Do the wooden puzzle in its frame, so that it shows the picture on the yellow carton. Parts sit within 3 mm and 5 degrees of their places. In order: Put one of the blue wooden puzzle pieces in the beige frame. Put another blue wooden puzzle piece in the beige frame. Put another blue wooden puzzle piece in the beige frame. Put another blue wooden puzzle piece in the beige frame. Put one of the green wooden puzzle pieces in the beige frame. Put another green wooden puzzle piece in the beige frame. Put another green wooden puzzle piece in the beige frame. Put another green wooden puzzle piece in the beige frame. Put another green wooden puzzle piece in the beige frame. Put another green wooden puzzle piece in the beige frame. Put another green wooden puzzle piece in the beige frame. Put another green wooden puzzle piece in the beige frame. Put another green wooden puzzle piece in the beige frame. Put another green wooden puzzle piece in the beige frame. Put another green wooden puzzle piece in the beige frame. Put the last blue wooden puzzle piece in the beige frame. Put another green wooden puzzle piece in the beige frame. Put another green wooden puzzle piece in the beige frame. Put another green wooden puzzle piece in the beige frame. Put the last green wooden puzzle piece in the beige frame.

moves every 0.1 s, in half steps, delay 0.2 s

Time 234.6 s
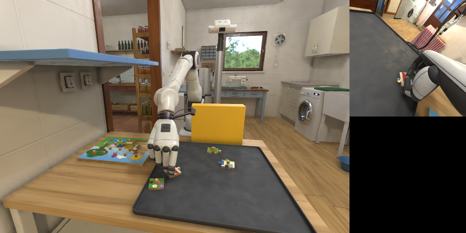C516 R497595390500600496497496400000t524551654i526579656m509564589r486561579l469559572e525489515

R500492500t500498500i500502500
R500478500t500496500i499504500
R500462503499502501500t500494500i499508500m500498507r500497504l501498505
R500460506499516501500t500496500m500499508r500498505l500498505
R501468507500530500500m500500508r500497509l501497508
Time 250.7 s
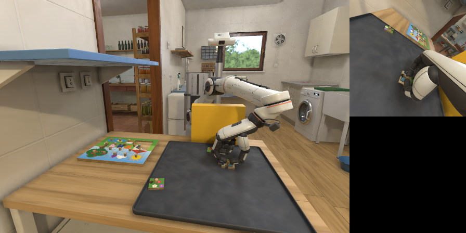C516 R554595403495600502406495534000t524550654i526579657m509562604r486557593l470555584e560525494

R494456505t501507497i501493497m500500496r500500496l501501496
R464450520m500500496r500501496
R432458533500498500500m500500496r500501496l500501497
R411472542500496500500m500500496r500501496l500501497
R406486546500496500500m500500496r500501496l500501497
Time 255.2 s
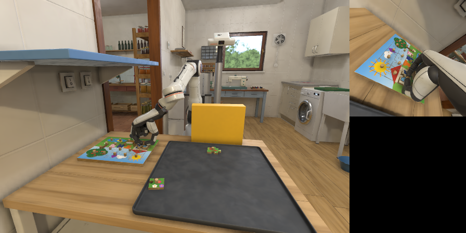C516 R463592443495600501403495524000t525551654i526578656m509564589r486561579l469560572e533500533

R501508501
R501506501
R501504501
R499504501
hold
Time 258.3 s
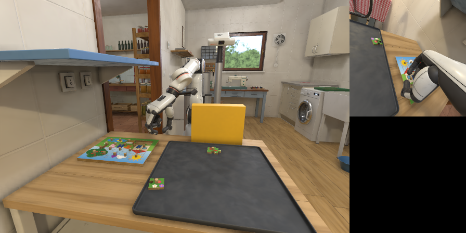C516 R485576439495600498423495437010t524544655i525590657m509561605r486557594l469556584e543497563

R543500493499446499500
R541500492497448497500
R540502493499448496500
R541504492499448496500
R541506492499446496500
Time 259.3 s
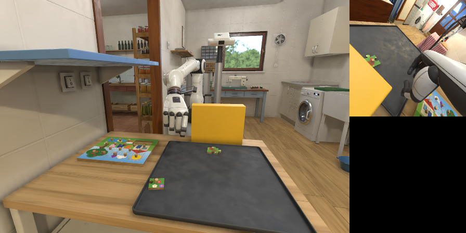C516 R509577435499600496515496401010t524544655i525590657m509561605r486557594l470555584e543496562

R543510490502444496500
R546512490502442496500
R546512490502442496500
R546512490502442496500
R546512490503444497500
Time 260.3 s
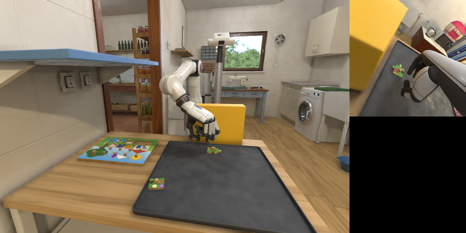C516 R534583430503600497595496469010t524544655i525590657m509561605r486557594l470555584e532500533

R540510493501450499500
R534512493503458500500
R524516497503470500500
R513522499501484499500
R504518502
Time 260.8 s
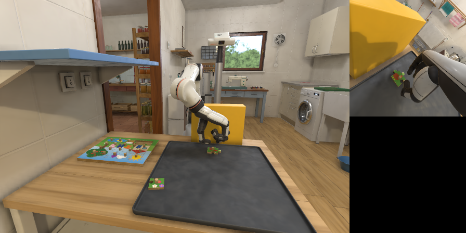C516 R546585427504600500598496518010t524544655i525590657m509561605r486557594l470555584e532507517

R500508503501500499500
hold
hold
hold
hold
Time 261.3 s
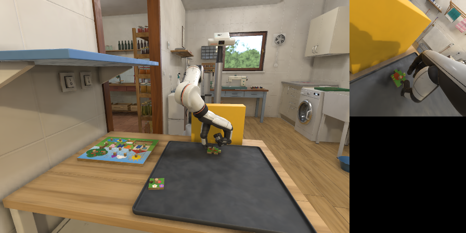C516 R548589427505600501597495525010t524544655i525590657m509561605r486557594l470555584e533508513

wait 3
R497512514t500505500i500495500
R493526525
R492524524i500495500
R495516518t500502500i501494500
R497508511t500502500
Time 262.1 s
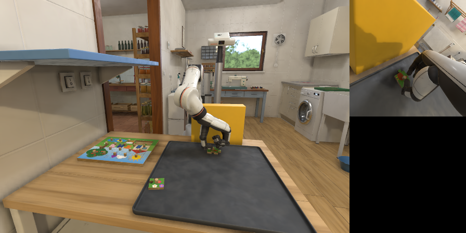C516 R547593431505600501597495524004t524549655i525586657m509561605r486557594l470555584e532507515

Rt500503500i501494500
Rt500503500i500494500
Rt500500499i500498498
Rt501503498i501497497m500500498r500500498l500501498
Rt501506497i501494496m500499495r500500496l501500496
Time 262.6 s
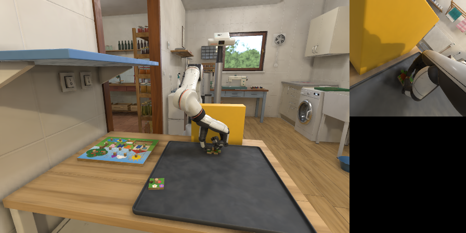C516 R546595432505600501597495524000t524550655i526580658m509561605r486557594l470555584e532507516

R500494503t501507497i501494497r500500496l501501496
R500476503t501507497i501493497m500500495r500500496l501501496
R496458504500504500500t501507497m500500495r500500496l501501496
R471454513500520500500r500500496
R444462525500538500500m500500496r500501496l500501497
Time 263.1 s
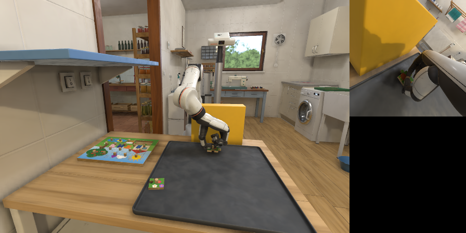C516 R546591432505600501597495524000t524551654i526579656m509561599r486557589l470557579e532507517

R427478536500548500500m500500496r499501496l500501497
R419492539499552499500m500500496r499501496l500501497
R416498542500554500500m500501496r499501496l500501497
R419498545499554501500
R422500545499552501500m500502498r500502498l500501499
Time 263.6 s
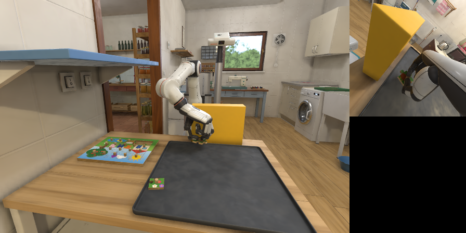C516 R529585439506600499599494484000t524551654i526579656m509561592r486558582l470558574e531501531

R419500545500552503500
R419500545501554501500
R419498545501552501500m500501499r499502499
R415498544500552503500
R414498539500552503500
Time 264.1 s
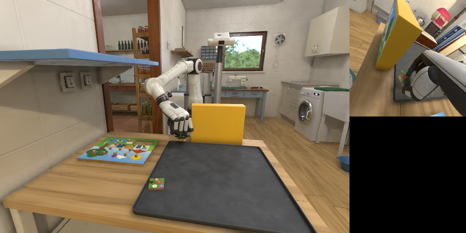C516 R507585451505600497578494438000t524551654i526579656m509563589r486560580l469559572e534497548

R410498532501548504500
R404498523501540504500
R400498513500532503500
R399500503500524503500
R398500496501518504500
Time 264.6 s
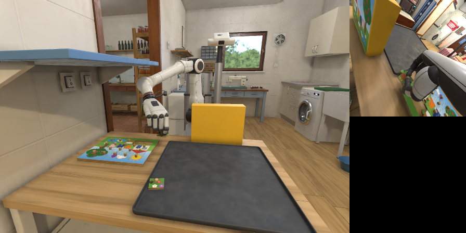C516 R481585459503600495543494410000t524551654i526579656m509564589r485561579l469559572e537496554

R404500491501512504500
R420506487
R440512488500502503500
R465520492
R487524495
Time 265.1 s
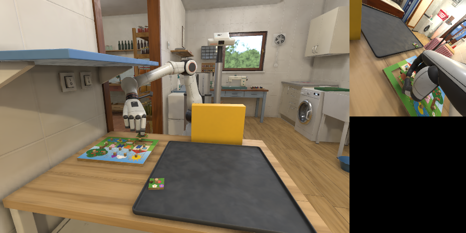C516 R456586457503600495531495405000t524551654i526579656m509564589r485561579l469559572e524499546

R499522499
R503516500
R503508500
hold
hold
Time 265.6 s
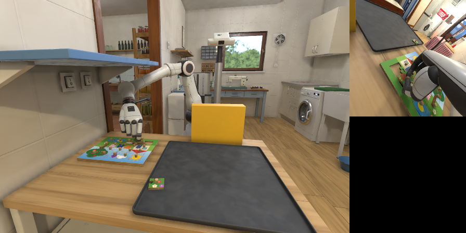C516 R453591457502600495531495405000t524551654i526579656m509564589r485561579l469559572e520500544

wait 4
R500498500500502500500
R501498499500506500500
R503502500500508500500
R501504501
R500506500
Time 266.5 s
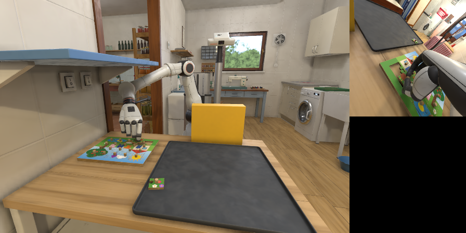C516 R453592456501600495529495404000t524551654i526579656m509564589r485561579l469559572e520500544

R501508501
R501508501
R501506501
R500506500
R500506500
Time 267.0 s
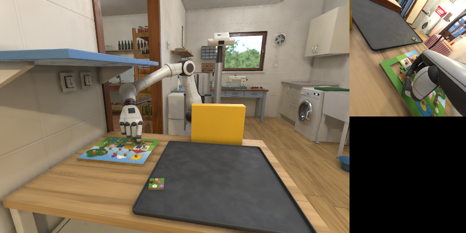C516 R453594456501600495527495404000t524551654i526579656m509564589r485561579l469559572e521500544

R501504501
R501502501
R501498501
hold
hold
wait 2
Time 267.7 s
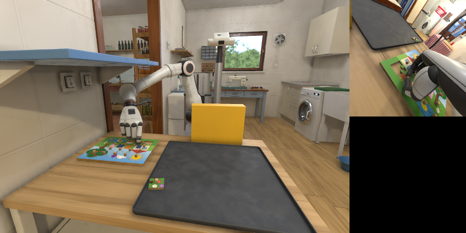C516 R453595456501600495527495404000t524551654i526579656m509564589r485561579l469559572e520500544

hold
hold
R500500500500498500500
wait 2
Ri501494497
R501498501t501503499i501497499
Rt500499500i500500501
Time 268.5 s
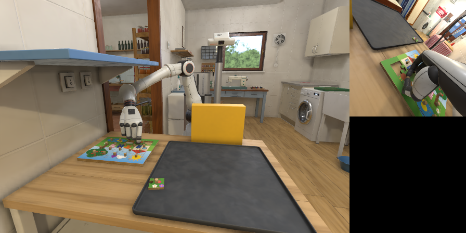C516 R453595456501600495528495404000t524551654i526579656m509564589r485561579l469559572e520500544

R501496501i500501500
Rt500498500i500502500
R500496500i499502499
R500492500t500497499i499503499
R501478501t500494500i499508500m500498507r500500504l500500503
R506464500500502500500t500496500m500499508r500499506l500499505
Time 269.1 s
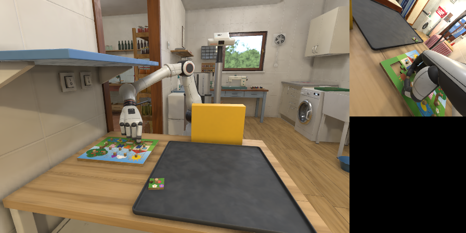C516 R453594456501600495528495404003t524549654i526581656m509564589r485561579l469559572e520500544

R533460491500510500500t500498501m500500508r501495507l500498505
R564462478500522500500m500500509r500497508l501497507
R585476465500532500500m500499508r500501505
R585490454499538501500m500500503r500501505l501498504
R571500447499538501500m500500502l501500502
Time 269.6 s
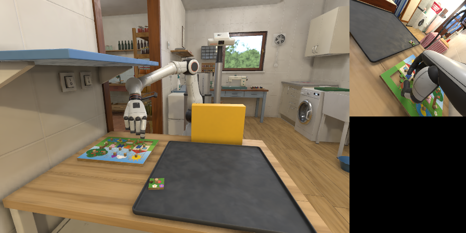C516 R462586453501600495517495401010t524544655i525589657m509562601r486557589l469556581e528498548

R557500444500538500500m500500502l501500502
R545500442500536500500r500499501
R533498442499534501500r500499501
R522498441499532501500
R516498441499532501500
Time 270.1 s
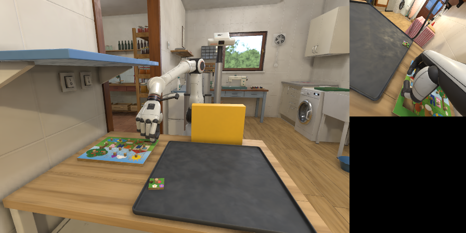C516 R478586439499600497481497402010t524544655i525589657m509562605r486557593l470556584e539496555

R512500440499532501500
R509498437497532503500
R505498435499532501500
R501498428499536501500
R499500419499540501500
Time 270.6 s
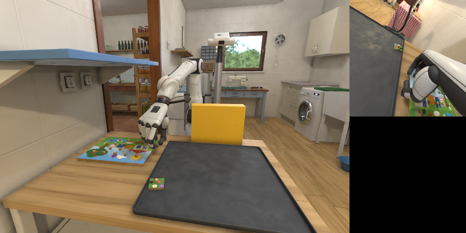C516 R483585422498600497453496412010t524544655i525589657m509562605r486557594l470556584e537497549

R498500412499542501500
R496498405499546501500
R496500405500546503500
R499500408500546503500
R500502418499542501500
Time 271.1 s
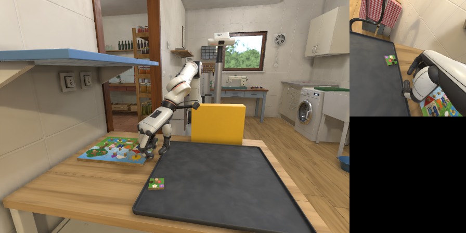C516 R483585398497600498422496437010t524544655i525589657m509562605r486557594l470556584e533502527

R504504428499536501500
R503510448500526503500
R501518472499514501500
R500522492500504500500
hold
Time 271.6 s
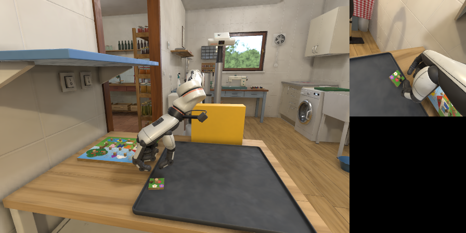C516 R484587379495600499406495466010t524544655i525589657m509562605r486557594l470556584e532518500

hold
hold
hold
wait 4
R502512490t500505500i500495500
R505526479
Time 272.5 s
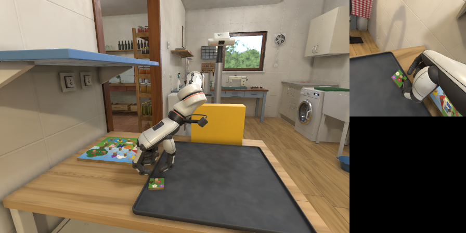C516 R483589378495600499406495466010t524544655i525589657m509562605r486557594l470556584e532520498

R508528479497502500500i500495500
R505516485t500503500i501495500
R503506494i501494500
Rt500503500i501494500
Rt500499500i500499500
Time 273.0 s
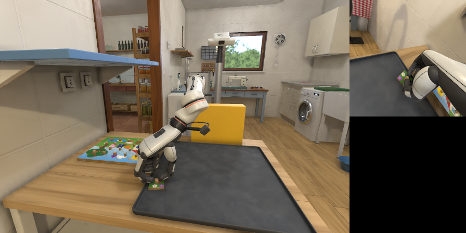C516 R485594374495600498406495467002t524549655i525583657m509562605r486557594l470556584e532524494

Rt500501499i500498498m500500499r500500499
Rt501505497i501495496m500500496r500500496l500500497
Rt501507496i501493496m500499495l501500496
R499494501m500500495r500500496l501501496
R499476501t501507498m500500495r500500496l501501496
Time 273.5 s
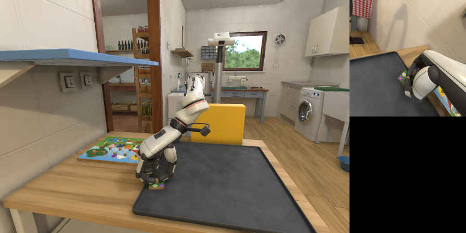C516 R485595374495600498406495467000t524551654i526579656m509562603r486557591l470556582e532524494

R500458506500496500500m500500496r500500496
R502452534500486500500m500500496r500501496l500501497
R503458562500474500500m500500496r500501496l500501497
R505472582500464500500m500500496r500501496l500501497
R509486592500460500500m500500496r499501496l500501497
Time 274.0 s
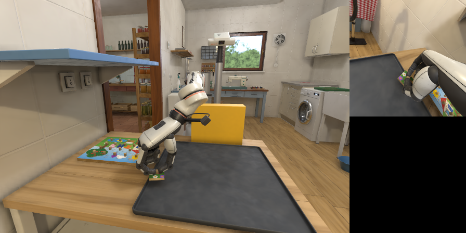C516 R485587378495600498408495460000t525552654i526579656m509562595r486557585l470557577e532520498

R513494597501458499500
R515494601501458499500m500502498r499502498l500501498
R515492601501458499500
R513494600501458499500
R509494595501458499500m500501499r500502499
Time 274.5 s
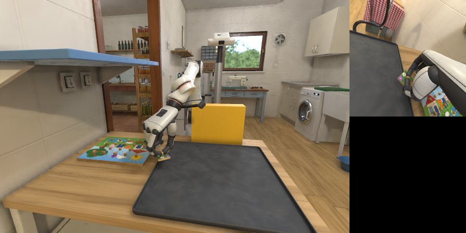C516 R488584403496600496431494428000t525552654i526579656m509563590r486559580l469559573e534501529

R504496584501462499500
R500496576503466497500
R492498570503468497500
R486498567502468496500
R481500564502468496500
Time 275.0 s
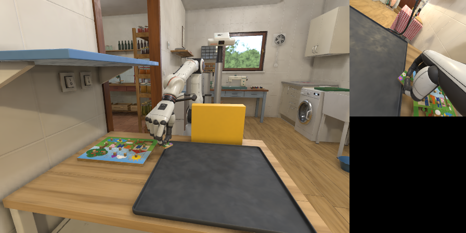C516 R489583427497600495461494408000t525552654i526579656m509564589r486561580l469559572e539496553

R472500561501468499500
R463502557501468499500
R454504556501468499500
R436506557501468499500
R426508552503468497500
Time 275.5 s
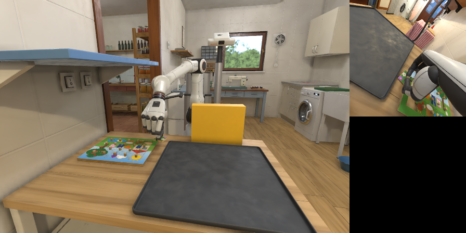C516 R482583444498600494490494401000t525552654i526579656m509564589r486561580l469559572e543496560

R432514539503474497500
R448520524503482497500
R471524510
R488524505
R499520501501500501500
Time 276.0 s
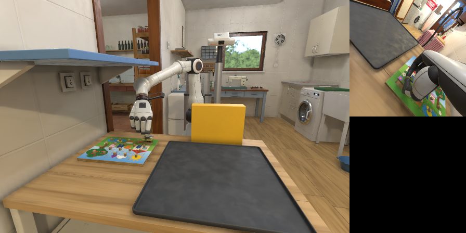C516 R466587454501600495512495401000t524552654i526579656m509564589r486561580l469559572e535497552

R500514500
hold
hold
R501500501
hold
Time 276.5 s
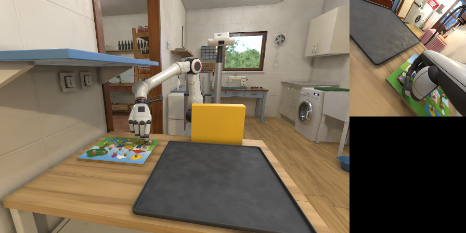C516 R465591454500600495513495401000t524552654i526579656m509564589r486561580l469559572e533497551

hold
hold
hold
R500498500
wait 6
R503500500500498500500
R503502500
R501506501
R501508501
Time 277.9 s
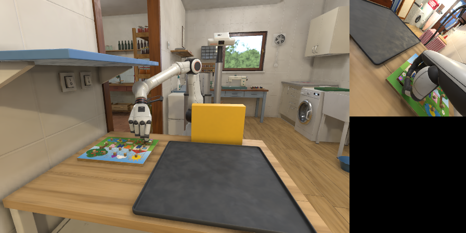C516 R465592454500600495513495401000t524552654i526579656m509564589r486561580l469559572e533497551

R500508500
R500508500
R501508501
R501506501
R501504501
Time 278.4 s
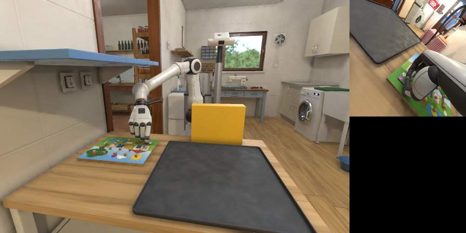C516 R465594454500600495513495401000t524552654i526579656m509564589r486561580l469559572e532497550

R501504501
R501506501
R500498500
hold
hold
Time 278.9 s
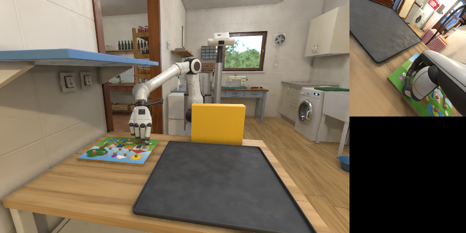C516 R465595454500600495513495401000t524552654i526579656m509564589r486561580l469559572e532497550

R501500501
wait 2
Rt500504498i501496498
R501498501t500501500i500499500
R501496501t500499500i500501500
R500496500t500498500i500501500
R500496500i500502499
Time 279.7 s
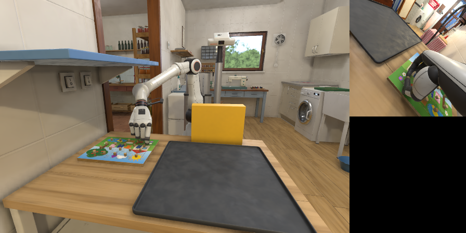C516 R465595454500600495513495401000t524551654i526580657m509564589r486561580l469559572e532497550

R500492500t500498500i499502500
R501478501t500494500i499508500m500499505r500498503l501498503
R501460507t500495500m500498510r500496505l500499505
R496448534m500497511r500497509l501496506
R492446565m499500508r500499506l501498507
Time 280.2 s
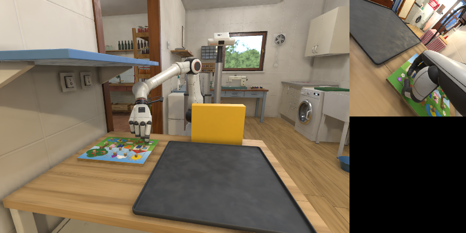C516 R466591454500600495514495401008t524546654i525586656m509563592r486560582l469558574e532497550

R490456589m499500506r500500504l500500504
R489470597r500500503l500501504
R490478586m500500503r500500503
R493484566r500500503l501500502
R495488548r500500503l501499501
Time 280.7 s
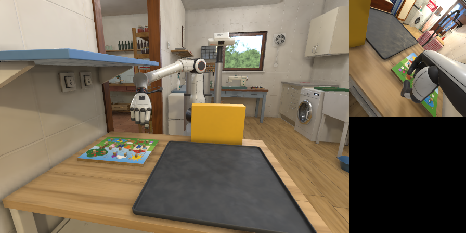C516 R463579474500600494513494401010t524544654i525589656m509562604r486557590l469556583e542496558

R496492534l501499501
R498496518
hold
hold
hold
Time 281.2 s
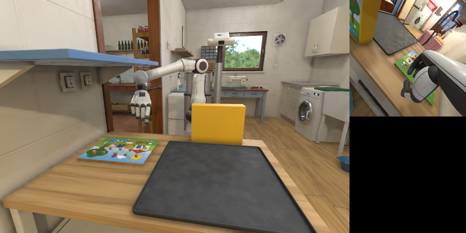C516 R461577484500600495513495401010t524544654i525589656m509562605r486557594l470555584e546496559

R500500500
hold
R500500500
hold
R500500500
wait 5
R504488516t500494500i499506500
R507474534t499489501i498511500
